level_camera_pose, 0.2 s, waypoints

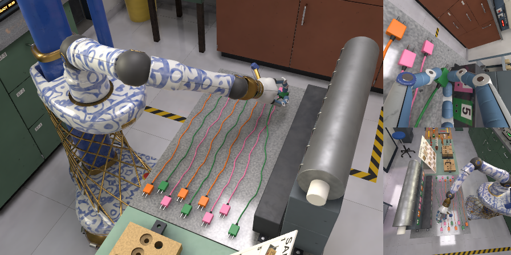R 266 889 983, 70 54 46, 70 -41 -58, 16, tips 0 -19 146, 8 5 142, -17 10 146. Base. Camera 1754, -4 73 68, 100 6 0
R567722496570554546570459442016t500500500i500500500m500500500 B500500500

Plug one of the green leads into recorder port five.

R563720492586548517539459417001t500509496i498499499m509489494
